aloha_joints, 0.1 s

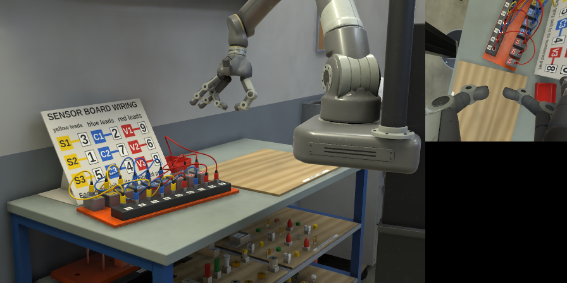R joints 58 29 24 99 -19 74 -55, 486 -284 251, 1 26 -97, 100 -5 0, 25, tips 0 -25 158, 30 124 157, 0 23 160, -30 123 158. Torso joints 865. Base. Camera -159 1385 506, 38 -90 -20, -92 -39 1
[1.020, 0.505, 0.413, 1.727, -0.336, 1.290, -0.965, 0.16, 0.000, -0.025, 0.158, 0.030, 0.124, 0.157, 0.000, 0.023, 0.160, -0.030, 0.123, 0.158, 0.865, 0.000, 0.000, 0.000]

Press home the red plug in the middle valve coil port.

done
